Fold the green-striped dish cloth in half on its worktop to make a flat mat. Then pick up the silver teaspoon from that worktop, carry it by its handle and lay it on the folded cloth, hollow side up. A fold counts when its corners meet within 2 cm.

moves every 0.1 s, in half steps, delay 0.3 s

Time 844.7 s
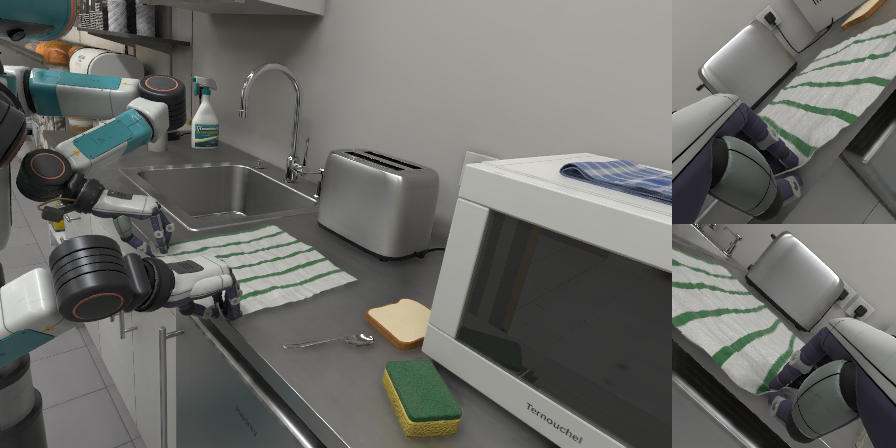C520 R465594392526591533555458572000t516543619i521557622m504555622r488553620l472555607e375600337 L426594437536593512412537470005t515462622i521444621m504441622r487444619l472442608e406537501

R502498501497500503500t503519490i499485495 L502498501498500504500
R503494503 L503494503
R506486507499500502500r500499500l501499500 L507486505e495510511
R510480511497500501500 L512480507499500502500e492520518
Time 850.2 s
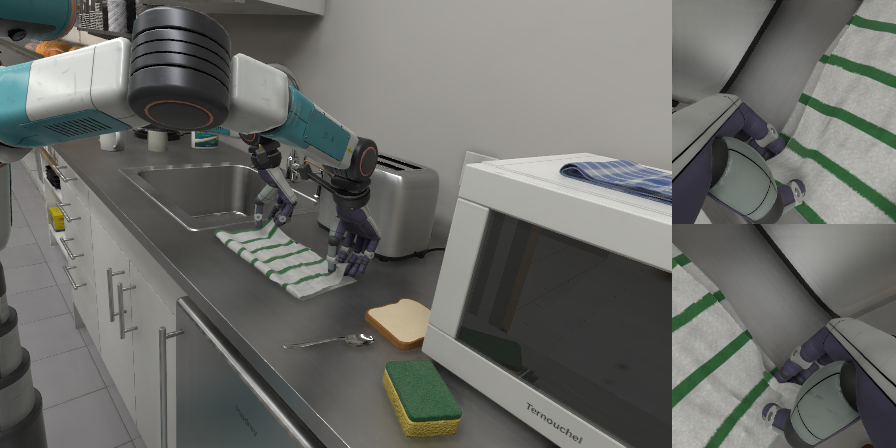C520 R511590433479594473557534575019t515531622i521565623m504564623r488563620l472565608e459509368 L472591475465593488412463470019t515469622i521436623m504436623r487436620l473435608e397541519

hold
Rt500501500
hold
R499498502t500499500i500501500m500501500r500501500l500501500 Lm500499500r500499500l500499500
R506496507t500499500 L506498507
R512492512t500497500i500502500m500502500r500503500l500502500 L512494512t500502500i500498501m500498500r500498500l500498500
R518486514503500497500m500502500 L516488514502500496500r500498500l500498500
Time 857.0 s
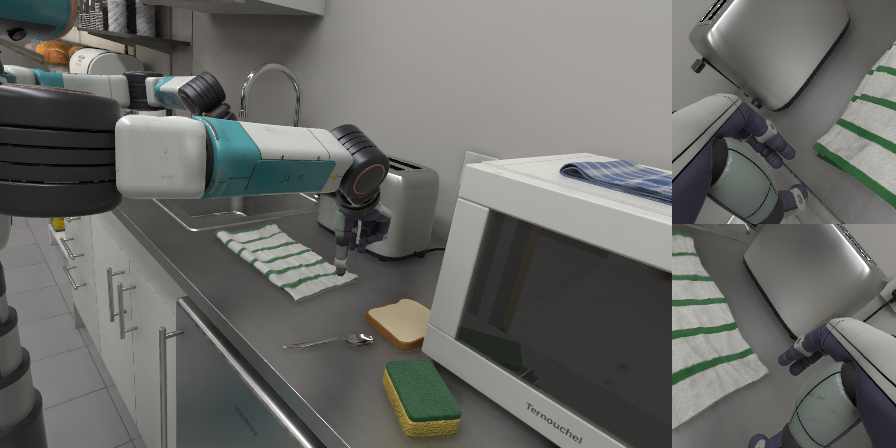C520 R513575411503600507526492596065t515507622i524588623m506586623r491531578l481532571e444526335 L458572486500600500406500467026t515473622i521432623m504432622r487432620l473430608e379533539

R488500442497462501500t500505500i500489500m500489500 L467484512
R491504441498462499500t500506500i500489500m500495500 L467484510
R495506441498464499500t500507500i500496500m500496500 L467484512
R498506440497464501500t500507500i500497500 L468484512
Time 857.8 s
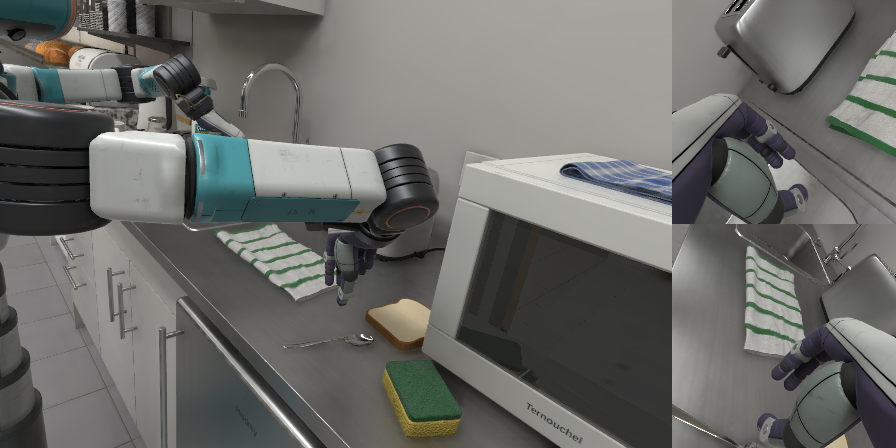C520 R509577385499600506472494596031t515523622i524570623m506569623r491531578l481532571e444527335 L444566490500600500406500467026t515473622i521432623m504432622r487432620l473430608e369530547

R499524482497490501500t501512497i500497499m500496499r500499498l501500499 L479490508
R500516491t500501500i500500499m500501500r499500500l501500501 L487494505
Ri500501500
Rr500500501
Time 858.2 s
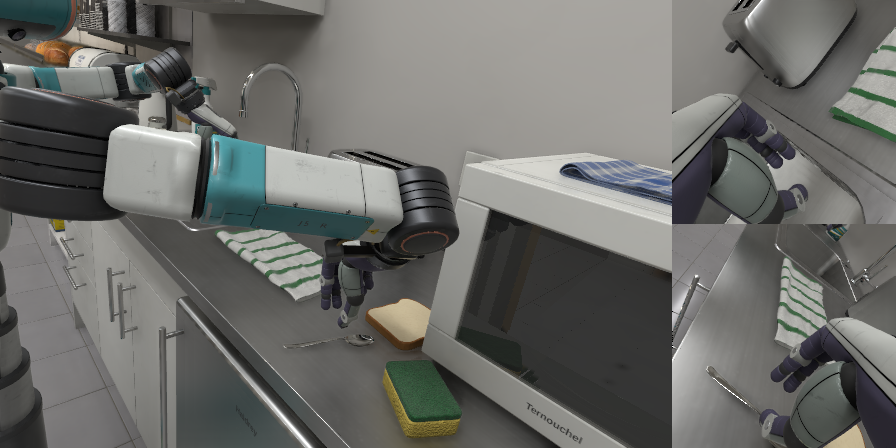C520 R509582378498600505459494591023t516528621i523567623m506566622r492531578l482532570e447526338 L439563492500600500406500467026t515473622i521432623m504432622r487432620l473430608e365530549

L500498500
hold
hold
R498508504
R495518507
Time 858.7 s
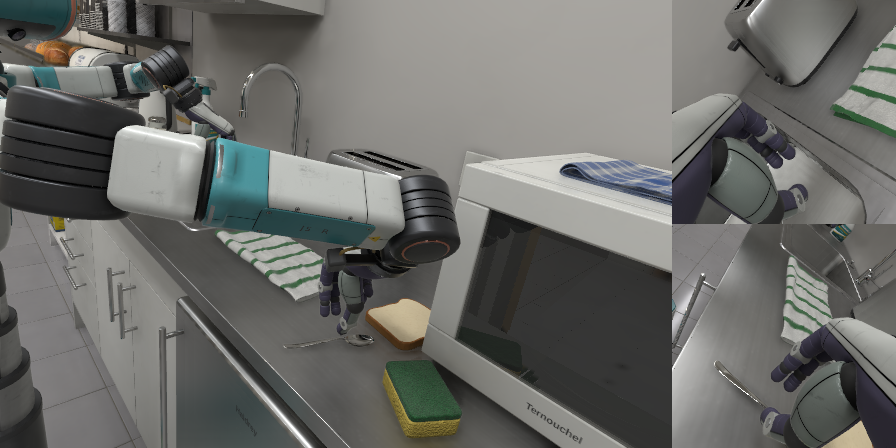C520 R509582378498600505459495591026t515527621i524568623m506568622r491531579l482532571e447526338 L438563492500600500406500467026t515473622i521432623m504432622r487432620l473430608e364529549

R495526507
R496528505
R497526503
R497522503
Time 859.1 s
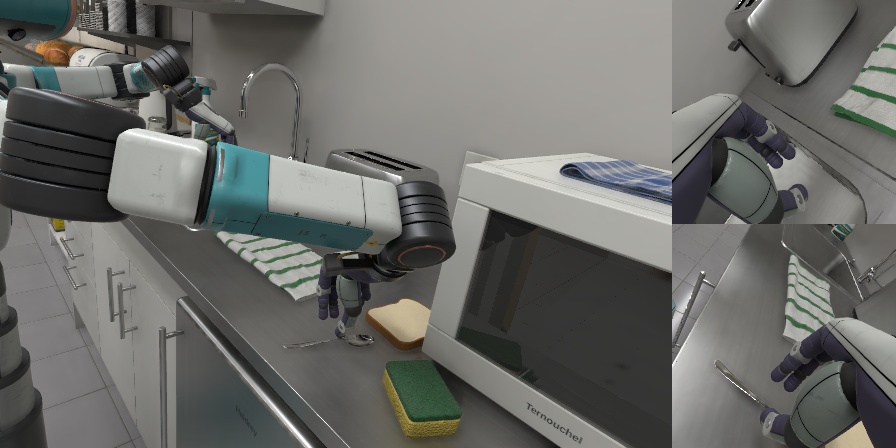C520 R509586379497600504459495591026t515527622i524568623m506568622r491531579l482532571e447527338 L438563492500600500406500467026t515473622i521432623m504432622r487432620l473430608e364529549

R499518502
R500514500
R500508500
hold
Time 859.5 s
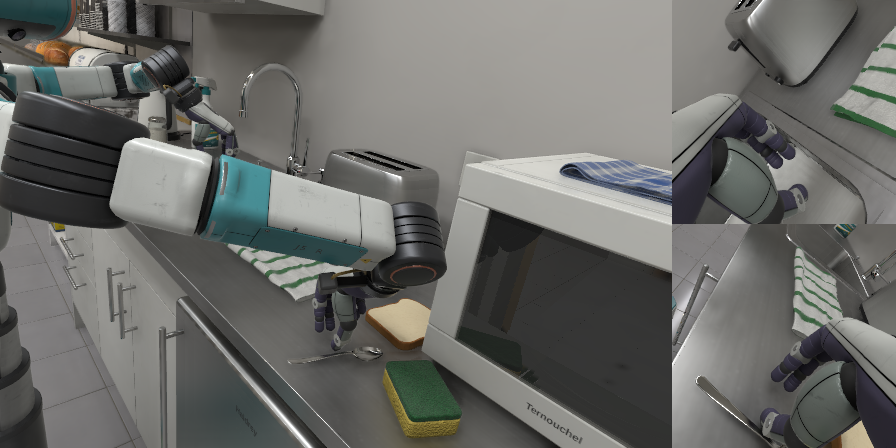C520 R508591380497600504459495591026t515527622i524568623m506568622r491531579l482532571e448528339 L438563492500600500406500467026t515473622i521432623m504432622r487432620l473430608e364529549

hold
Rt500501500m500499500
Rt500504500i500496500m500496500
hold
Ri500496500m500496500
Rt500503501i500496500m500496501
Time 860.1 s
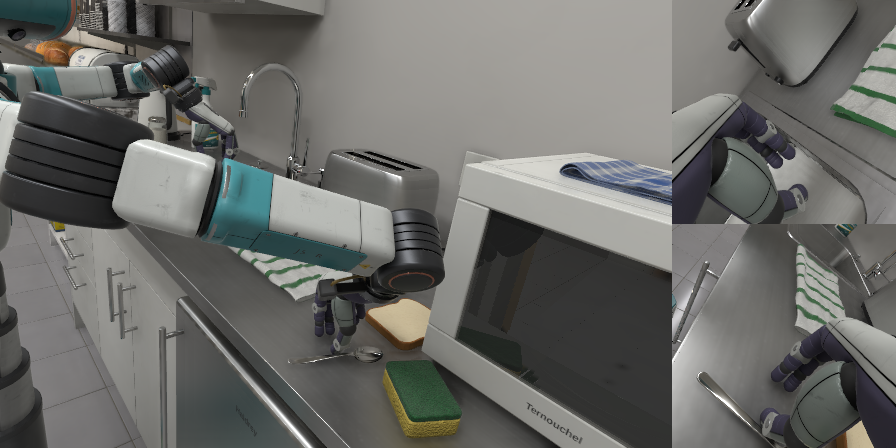C520 R508592380498600504459495591026t515527621i524568623m506567622r491531579l482532571e448528339 L438563492500600500406500467026t515473622i521432623m504432622r487432620l473430608e364529549

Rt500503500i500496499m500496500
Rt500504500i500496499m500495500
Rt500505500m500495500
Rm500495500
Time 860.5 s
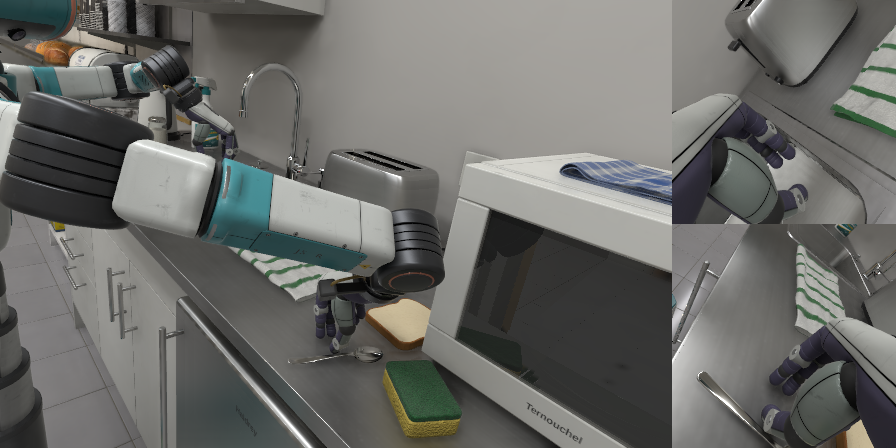C520 R508592380498600504459495591017t515530622i524563623m506562623r491531579l482532571e448528339 L438563492500600500406500467026t515473622i521432623m504432622r487432620l473430608e364529549

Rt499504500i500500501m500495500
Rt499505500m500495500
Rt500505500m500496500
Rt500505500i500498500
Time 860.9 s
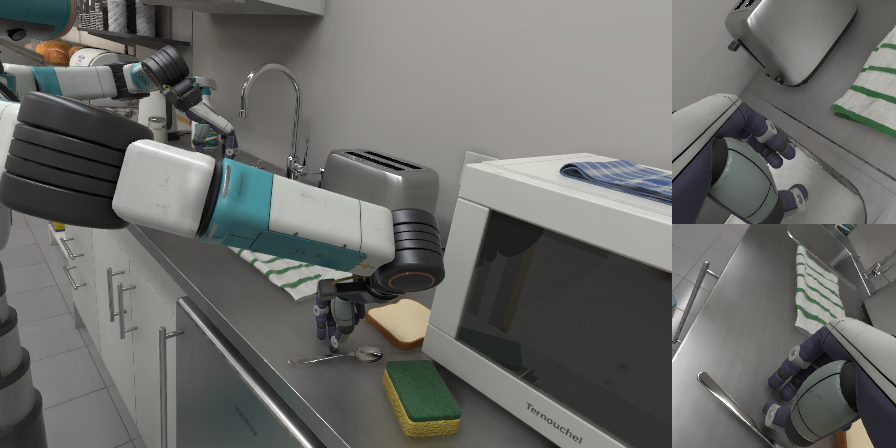C520 R508592380498600504459495591008t516535622i524559622m506556623r491531579l482532571e448528339 L438563492500600500406500467026t515473622i521432623m504432622r487432620l473430608e364529549

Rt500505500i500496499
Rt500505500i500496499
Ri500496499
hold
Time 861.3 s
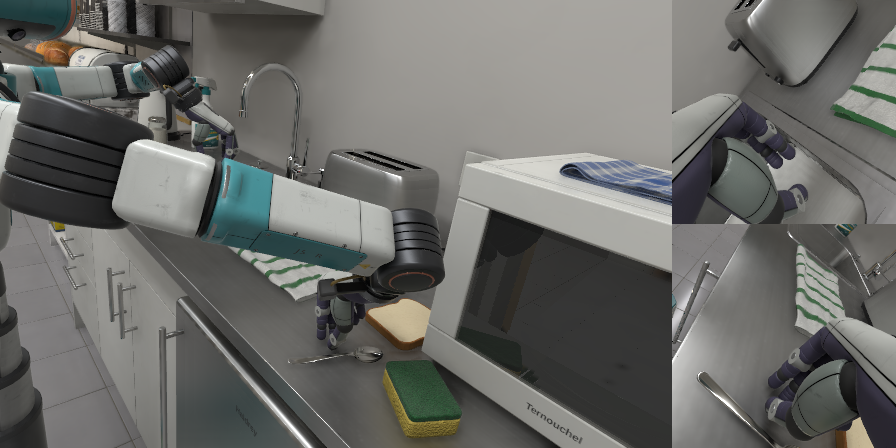C520 R508592380498600504459495591000t515540622i524559622m506551623r491531579l482532571e448528339 L438563492500600500406500467026t515473622i521432623m504432622r487432620l473430608e364529549

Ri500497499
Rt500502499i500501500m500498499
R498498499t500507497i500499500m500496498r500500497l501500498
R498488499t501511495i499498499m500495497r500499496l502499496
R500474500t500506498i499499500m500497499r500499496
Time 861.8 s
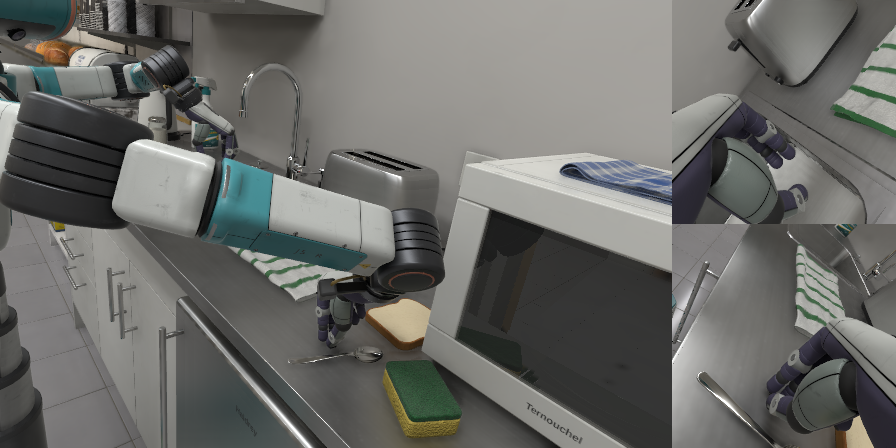C520 R508592380498600504459495591000t515542623i524554621m506552623r491531579l482532571e448528339 L438563492500600500406500467026t515473622i521432623m504432622r487432620l473430608e364529549

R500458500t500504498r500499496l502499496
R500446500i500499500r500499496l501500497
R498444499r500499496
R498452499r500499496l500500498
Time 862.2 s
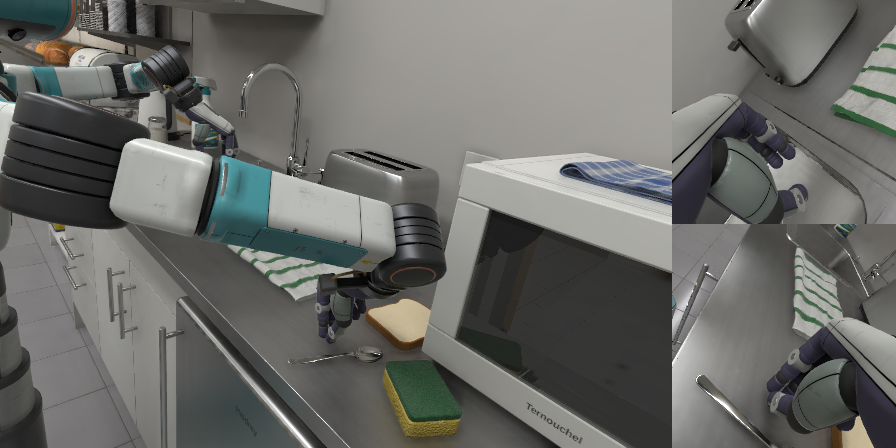C520 R508589380498600504459495591000t516544622i523555621m507552623r492530575l483531567e447527338 L438563492500600500406500467026t515473622i521432623m504432622r487432620l473430608e364529549

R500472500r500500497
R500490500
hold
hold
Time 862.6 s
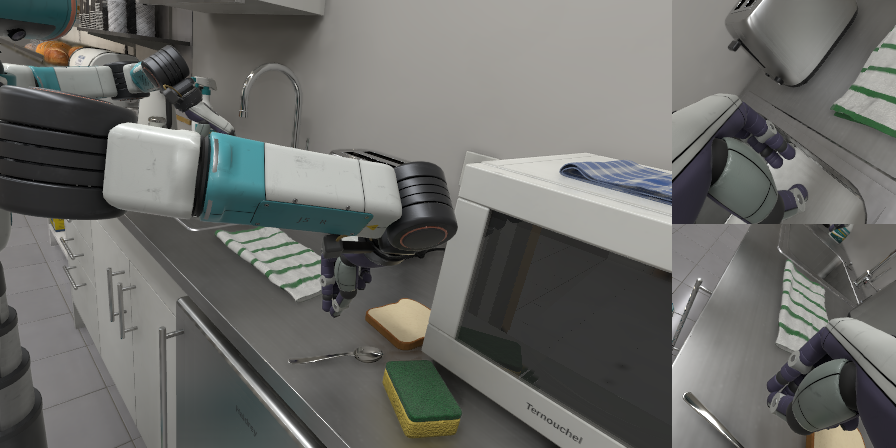C520 R508578380498600505459495591000t516544622i523554621m507551623r492529572l483531563e446525338 L438563492500600500406500467026t515473622i521432623m504432622r487432620l473430608e364529549

R500506496t500503499i500501500m500499499l501501501
R503514488502502501500t500495500i500505501m500506500r500501503l500501502
R505520483t499487501i501511502m500513501l500501506
R504524480503502499500t499485500i500511501m500513500r499501503
R504524480504500500500i500508501m500510500r499501503l500501506
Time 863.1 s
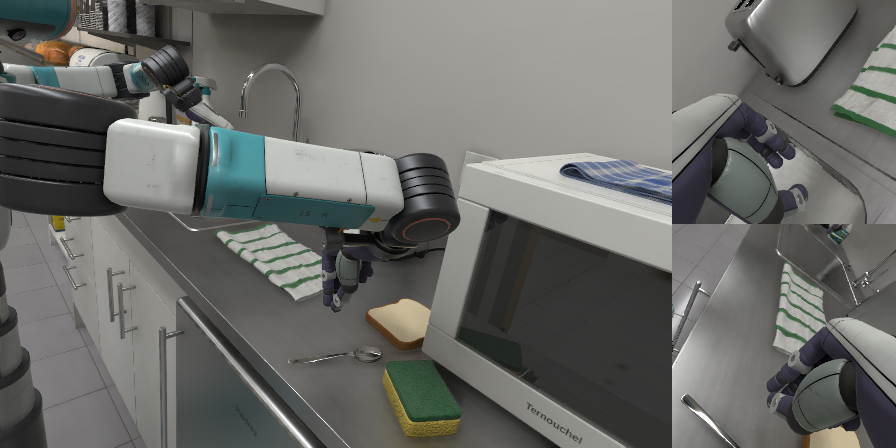C520 R509578379497600505459495591000t516544622i524555621m507552623r492530571l483531563e446525338 L438563492500600500406500467026t515473622i521432623m504432622r487432620l473430608e364529549

R504526480m500505499r499501503l500501502
R505528483502502501500r500500502l500501502
R504528486r500500501l500501502
R501526492
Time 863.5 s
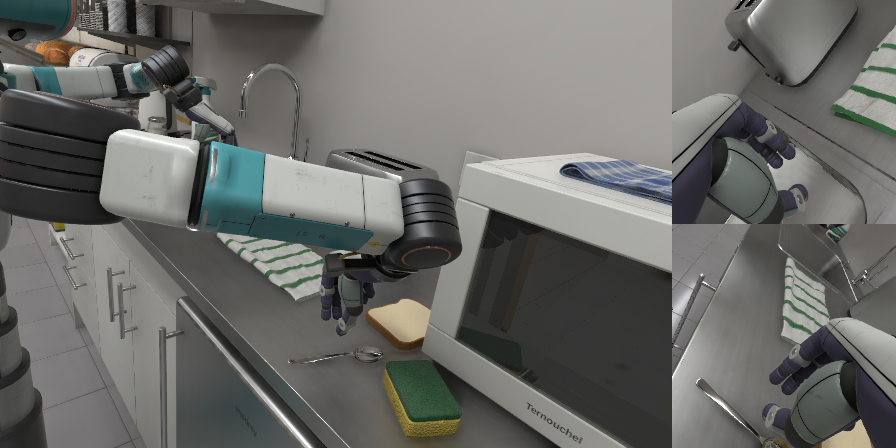C520 R510584375497600507460492591022t515529622i524566623m507566623r491531576l482532569e447527338 L438563492500600500406500467026t515473622i521432623m504432622r487432620l473430608e364529549

R500524496500500500500
R501522498
R501518498
R500508500
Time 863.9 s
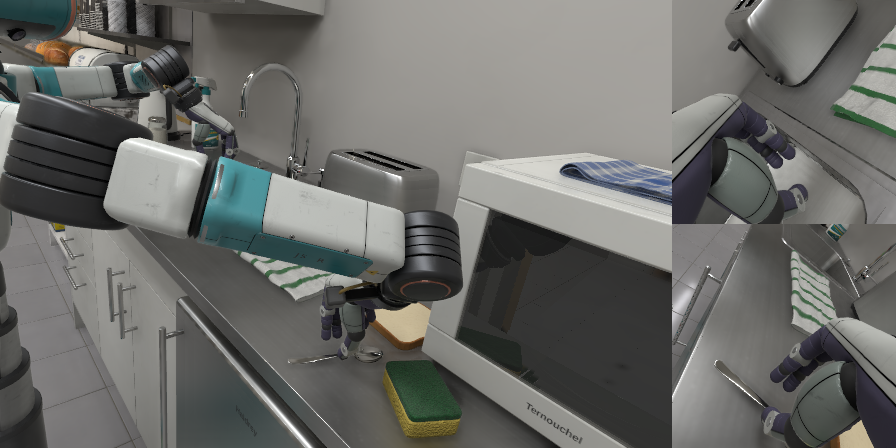C520 R511590372497600508461491592024t515528622i524567623m507567623r491532578l481532570e448528339 L438563492500600500406500467026t515473622i521432623m504432622r487432620l473430608e364529549

R498506499
Rt500502501i500495500m500497500
Rt500503501i500494499m500495500
Rt500503501i500494499
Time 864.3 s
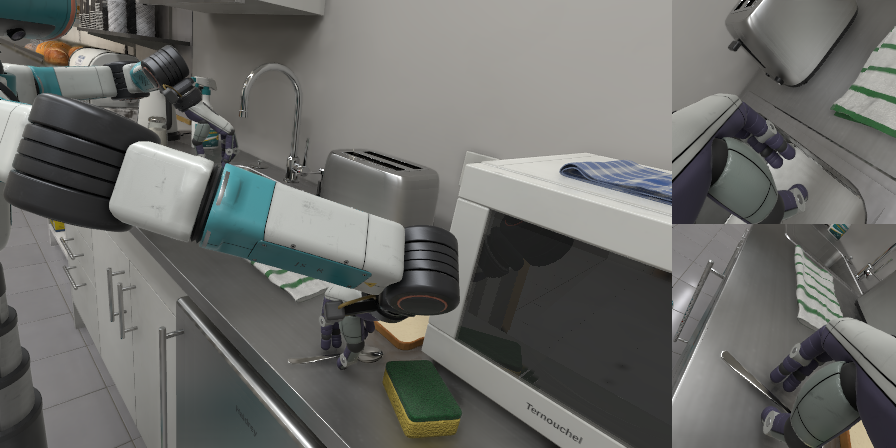C520 R511592372497600508461492592024t515528621i524567623m507567623r491532578l481532571e449528340 L438563492500600500406500467026t515473622i521432623m504432622r487432620l473430608e364529549

Rt500504500i500496499m500495500
Rt500505500i500498500m500495500
Rt500506500m500495500
Rm500495500
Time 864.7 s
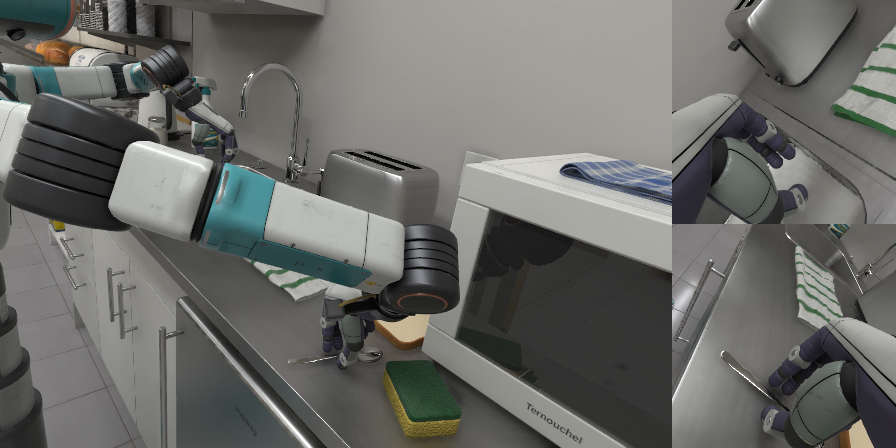C520 R511592372497600507461492592017t515530622i524561622m507562623r491532578l481532571e449528340 L438563492500600500406500467026t515473622i521432623m504432622r487432620l473430608e364529549

Rt500505500i500498500m500495500
Rt500505500i500496499m500495500
Rt500505500i500495499m500496500
Rt500505500i500496499
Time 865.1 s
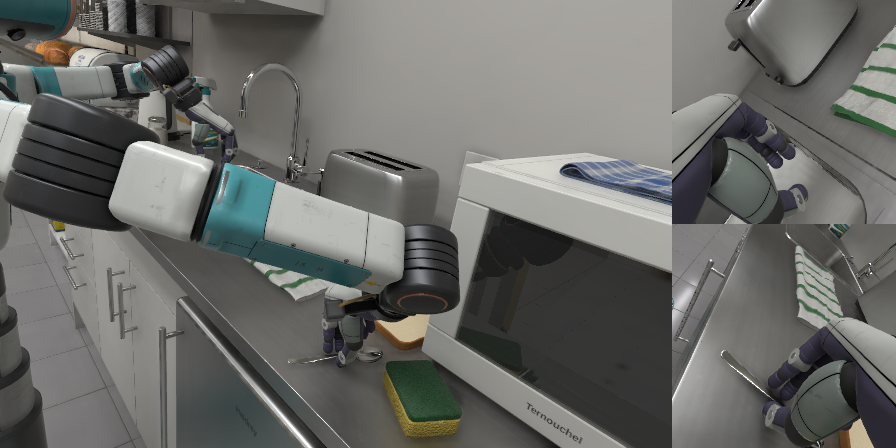C520 R511592372497600508461492592008t515534622i524559622m507556623r491532578l481532571e449528340 L438563492500600500406500467026t515473622i521432623m504432622r487432620l473430608e364529549

Rt500501499i500501500l501500500
Rt500506498i499499500m499496498r500499498l501500499
Rt501510496i499497499m499494497r500499496l502499496
hold
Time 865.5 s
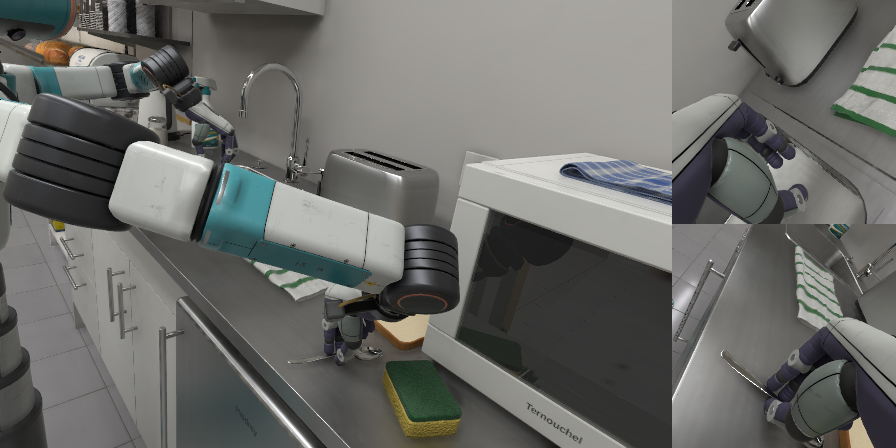C520 R511592372497600508461492592003t515537623i524556621m507553624r491532578l481532570e449528340 L438563492500600500406500467026t515473622i521432623m504432622r487432620l473430608e364529549

Ri499496499r500499496l502499496
Rr500499496l502499496
Rr500499496
Rt500508497r500499496l501499496
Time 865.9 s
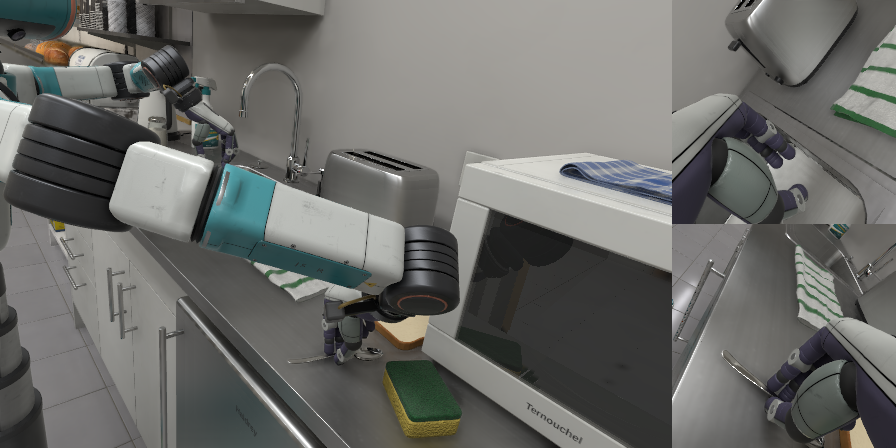C520 R511592372497600508461492592001t516538622i524556621m506553623r491531575l483531566e449528340 L438563492500600500406500467026t515473622i521432623m504432622r487432620l473430608e364529549

R498504499i500497499m499494497r500499496l501499496
R498500499
R498498499r500499496l500500498
R498496499
R498494499r500500496l500501499
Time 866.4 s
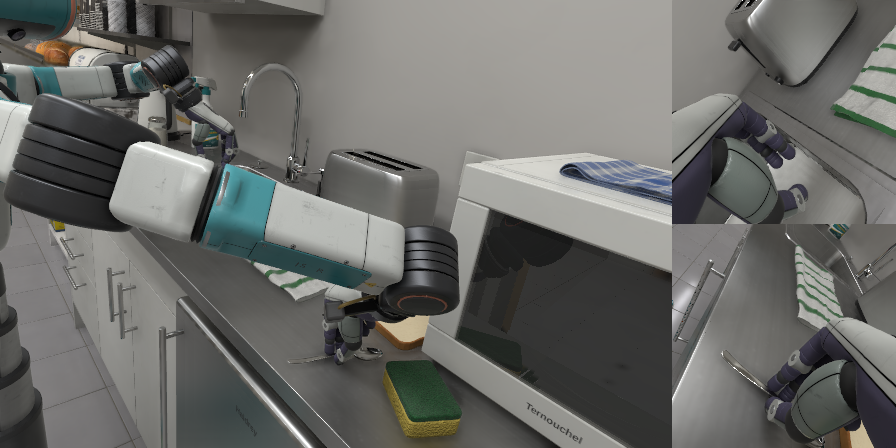C520 R511592372497600508461492592001t515538622i523555621m506553623r492529570l484530560e449528340 L438563492500600500406500467026t515473622i521432623m504432622r487432620l473430608e364529549

R498490499r500500496l500501499
R500484500
R500476500
R500468500r500500497l501501500
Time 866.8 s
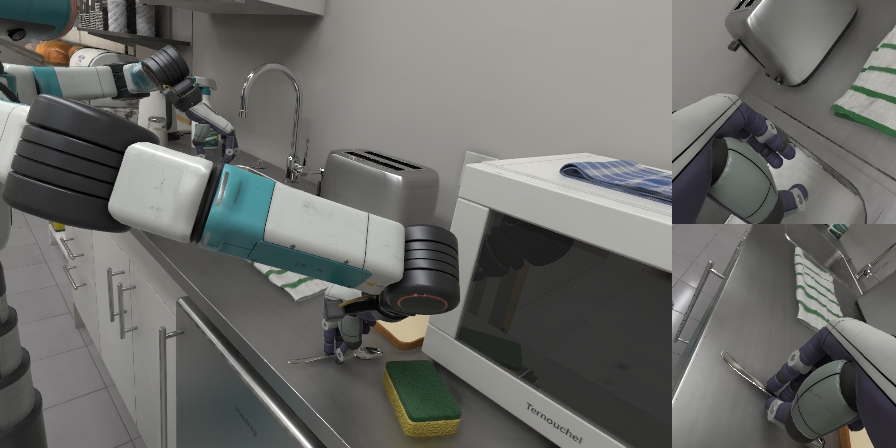C520 R511592372497600508461491592001t515538622i524555621m506553623r492529567l483530558e448528340 L438563492500600500406500467026t515473622i521432623m504432622r487432620l473430608e364529549

R497462501
R497462501t498506498m500493497
R500468500
R500478500
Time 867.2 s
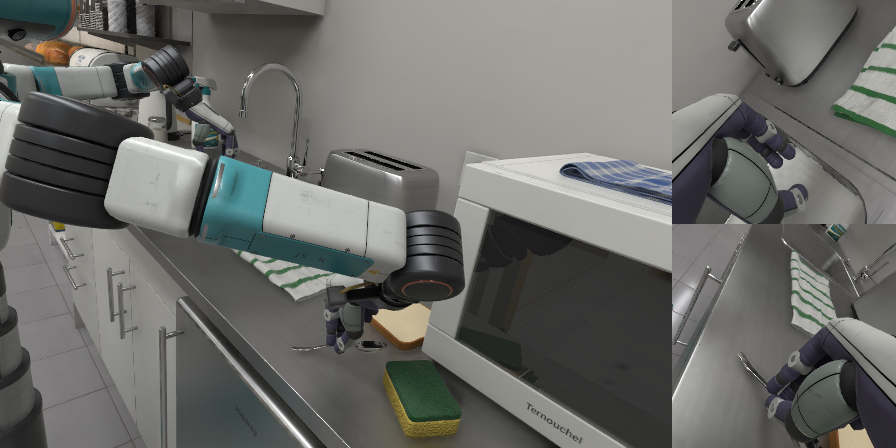C520 R511586372497600508461491592000t517540621i523553621m506552623r492529565l483531557e447527339 L438563492500600500406500467026t515473622i521432623m504432622r487432620l473430608e364529549

R500490500t500506498i500498499m500497499l500500501
Rm500498499
hold
hold
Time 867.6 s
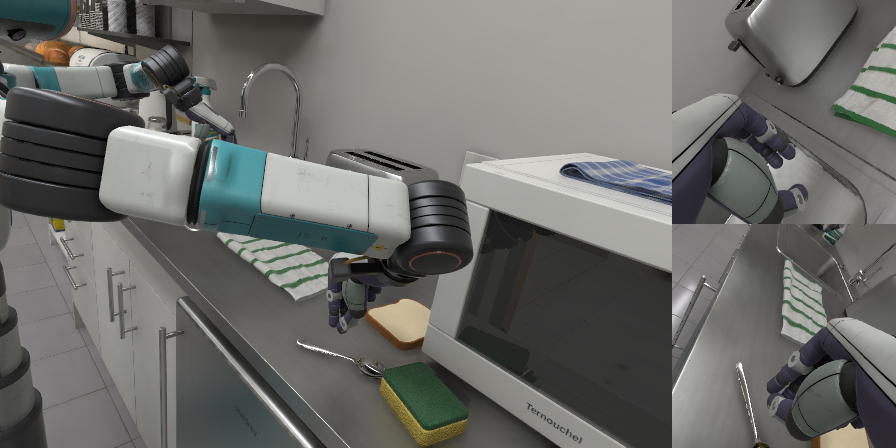C520 R511580372497600508461491592000t516542620i523553621m506549622r492529564l483531556e447526338 L438563492500600500406500467026t515473622i521432623m504432622r487432620l473430608e364529549

hold
R498498499t500504499i500501501
Rt499492503i501512503m499494495r500500499
Rt499476505i499530503m498488484r500500503l500500502
Rt498461504i494541499m499486473r500501506l500500508
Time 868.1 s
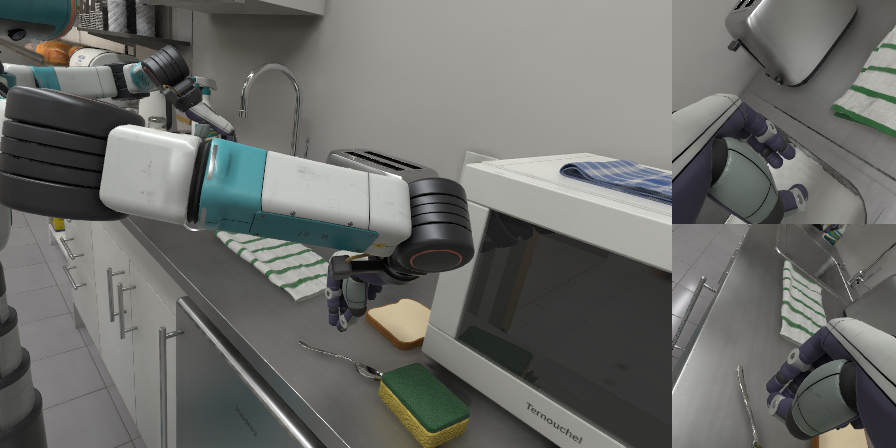C520 R511580372497600508461491592000t516543620i524553621m506550622r492529564l483531557e447526338 L438563492500600500406500467026t515473622i521432623m504432622r487432620l473430608e364529549

Rt500460500i494533497m500492471r499502512l500501510
Rt500469497i495521496m501498480
Ri496511496m501501491
Rt500491498m501501497r500501503l500501502
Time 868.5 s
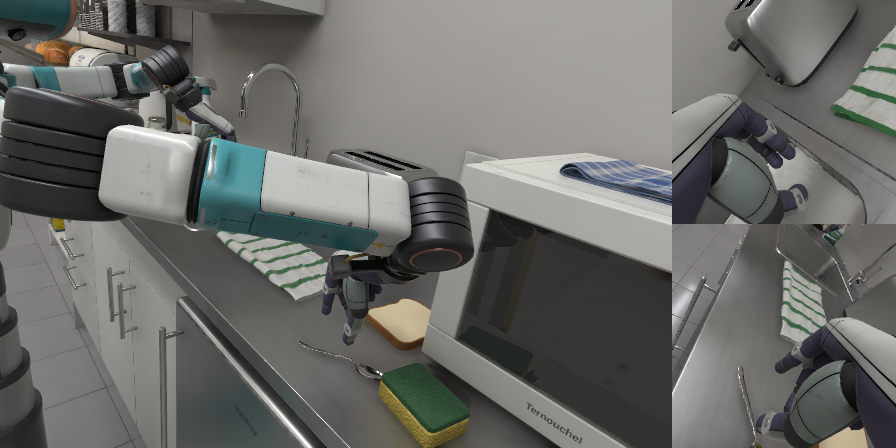C520 R511580372497600508461491592040t515508626i520592622m505535597r492529571l483531563e447526338 L438563492500600500406500467026t515473622i521432623m504432622r487432620l473430608e364529549

Rl500500504
R500500500500504500500t500502499i499496501
R499500502500512500500t500507499i499492502l500500503
R497502501497520501500t500510500i500490503
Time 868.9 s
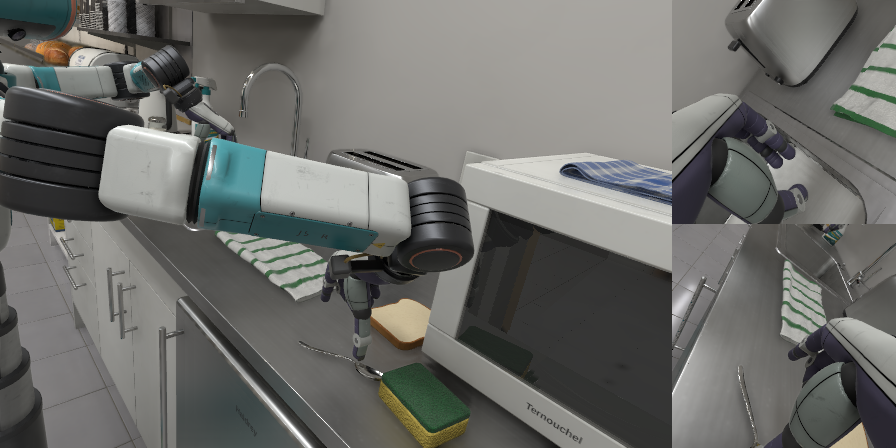C520 R511580372497600508461491592064t515490622i516603619m506536587r491531578l482532568e447526338 L438563492500600500406500467026t515473622i521432623m504432622r487432620l473430608e364529549

R498502499497526501500t500510500i500493502
R499502502497528501500t500510497i500493499
R499502502498530499500t500511490i500492493
R497502501496532498500t500510487i500490487
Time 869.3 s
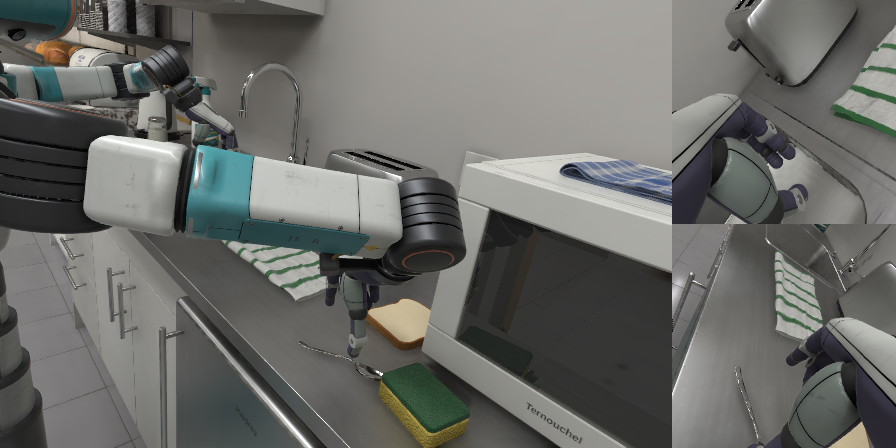C520 R511581372497600507474493596050t515500622i515593621m506536587r491531579l482532570e444529334 L438563492500600500406500467026t515473622i521432623m504432622r487432620l473430608e364529549

R497502501497532501500t501509488i501490485
R497500503497530501500t501509492i501490490
R498502504496530500500t501509495i501490495
R499502502496532498500t501510496i501490498
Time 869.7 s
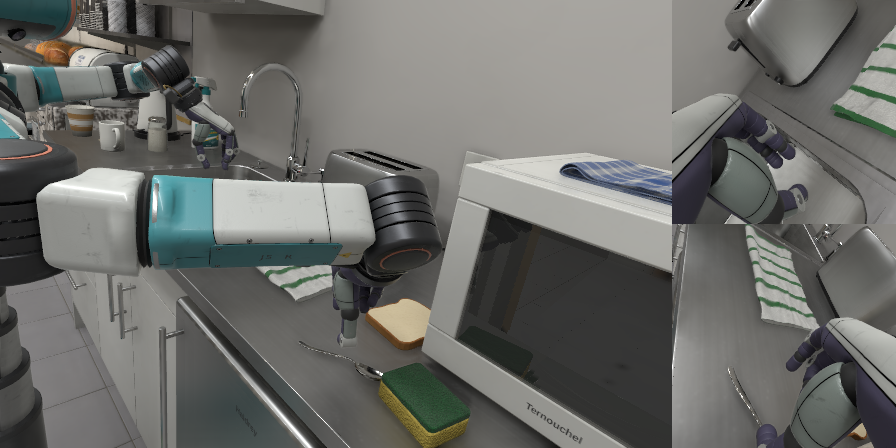C520 R510581373498600505497495600031t516513610i516582610m506536587r491531579l482532570e438538328 L438563492500600500406500467026t515473622i521432623m504432622r487432620l473430608e364529549

R497502501498532499500t501511498i501494499
R497502501498532499500t501506499i501495500
R499502502498530499500i500495500
R499504502497528501500i500496500
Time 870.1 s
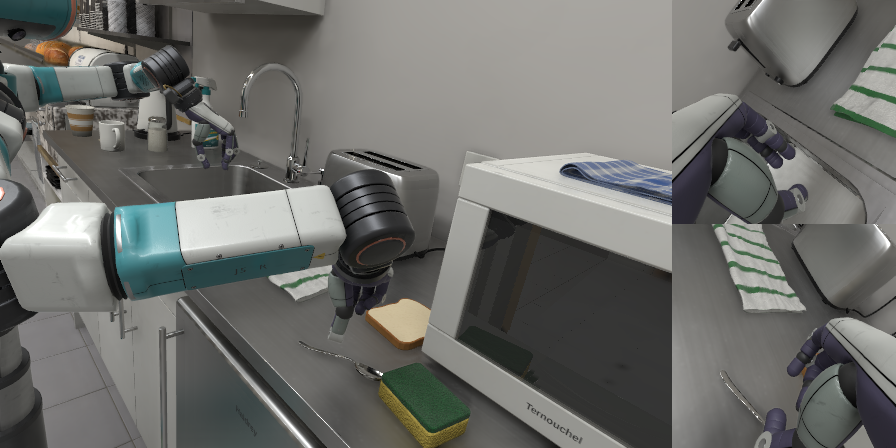C520 R510582373500600503520498598013t517525604i517570605m506536587r491531579l482532570e432547325 L438563492500600500406500467026t515473622i521432623m504432622r487432620l473430608e364529549

R497508501497524501500t500501500e486508492
R498512499497516501500t499502500e487510494
R498516499498510499500t500502499i501495498m500499499r500500498l500501500e493510497
R499518502t500500499i500499500m500500499r500500499l500500501
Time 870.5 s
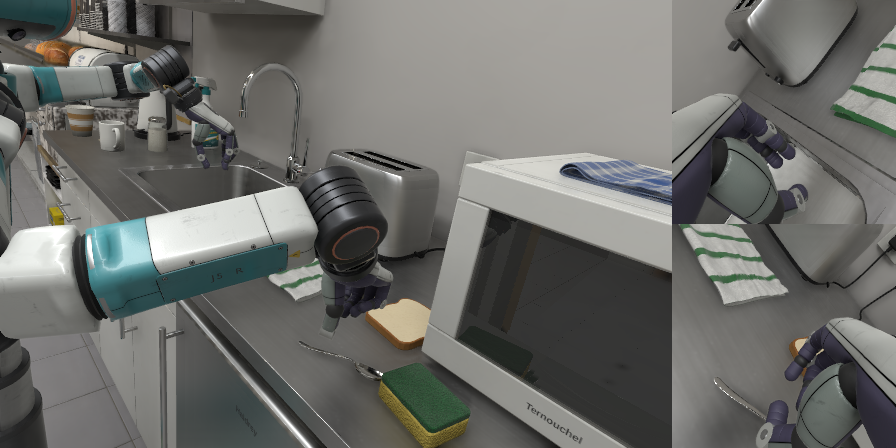C520 R510583373500600501541499591008t518528604i518566605m506536587r491531579l482532570e429551323 L438563492500600500406500467026t515473622i521432623m504432622r487432620l473430608e364529549

R498518499500502500500t500501500m499500500
R500512500m500501500l500500501
Ri500501500
hold
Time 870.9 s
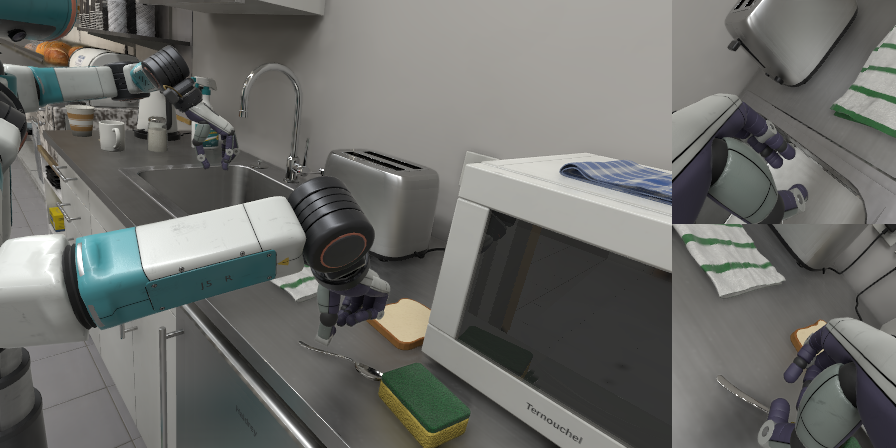C520 R510587373500600500545500589006t518529603i518564605m506536586r491531578l482532570e427553323 L438563492500600500406500467026t515473622i521432623m504432622r487432620l473430608e364530549

hold
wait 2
R499508497
R500518496500502500500
R500524496
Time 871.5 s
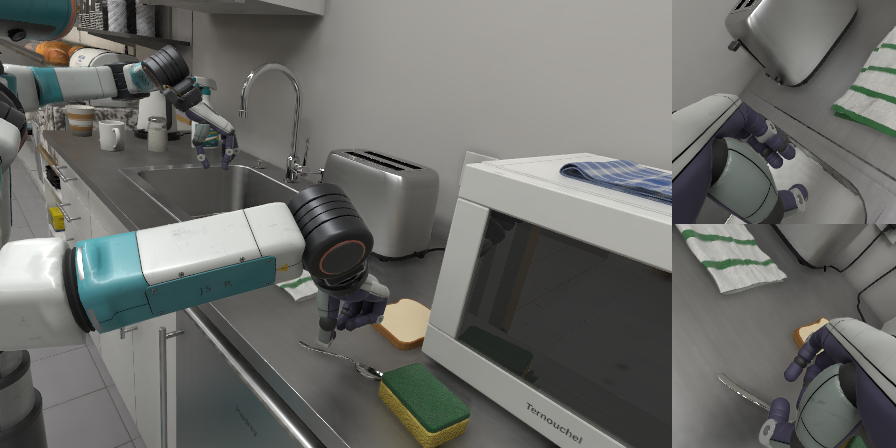C520 R510588373500600500545500589005t517531604i518565605m506537586r491531578l482532570e427553323 L438563492500600500406500467026t515473622i521432623m504432622r487432620l473430608e364530549

R502526496500502500500
R502526496
R500522496
R499518497
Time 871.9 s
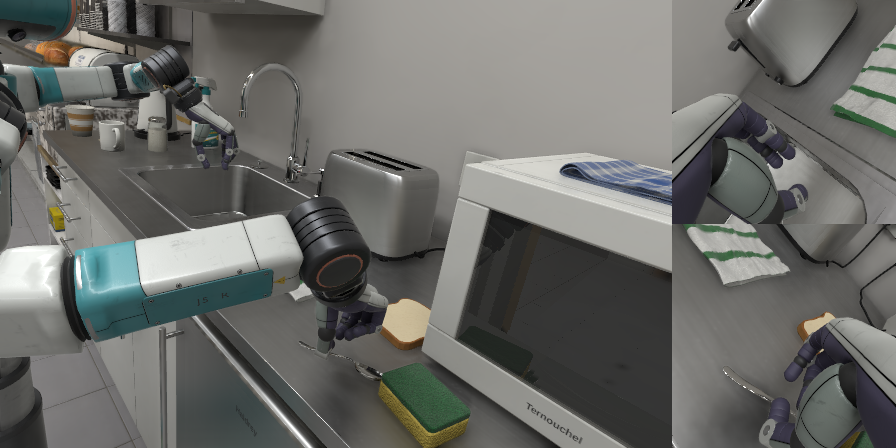C520 R510592372500600500546500589005t517531604i518565605m506537586r491531578l482532570e426554322 L438563492500600500406500467026t515473622i521432623m504432622r487432620l473430608e364530549

R500512500
R500506500
hold
hold
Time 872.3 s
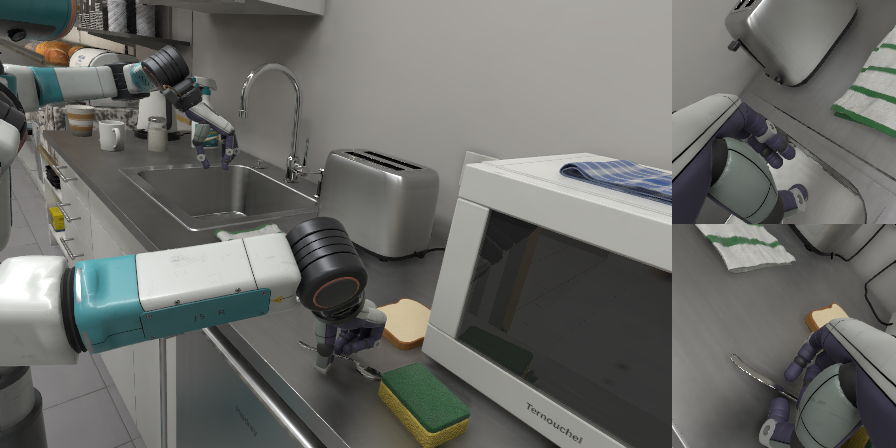C520 R510597372500600500546500589005t517531604i518565605m506537586r491531578l482532570e426555322 L438563492500600500406500467026t515473622i521432623m504432622r487432620l473430608e364530549

R500502500
R499504502t500502500i500498500
Rt500505500i500496500
R498504499i500496500
Ri500496500
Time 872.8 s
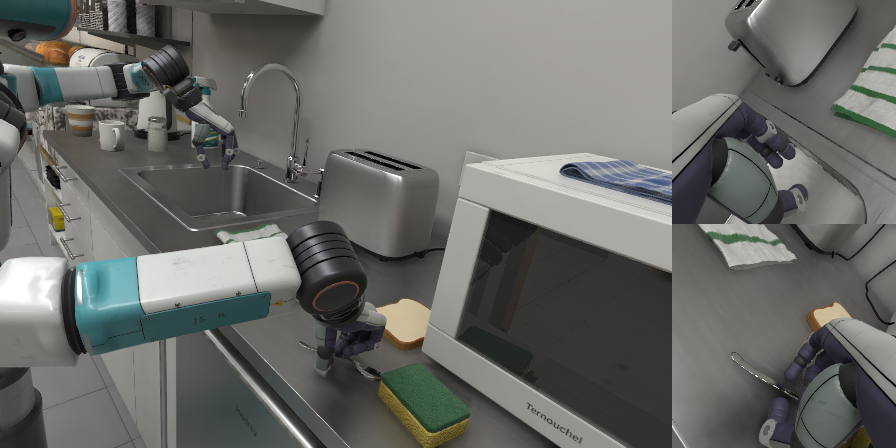C520 R511597372500600500546500589005t517531604i518564604m506537586r491531578l482532570e426555322 L438563492500600500406500467026t515473622i521432623m504432622r487432620l473430608e364530549

Rt500502500i500496500
Ri500496500
Rt500502500i501496499
Rt500503500i501496499
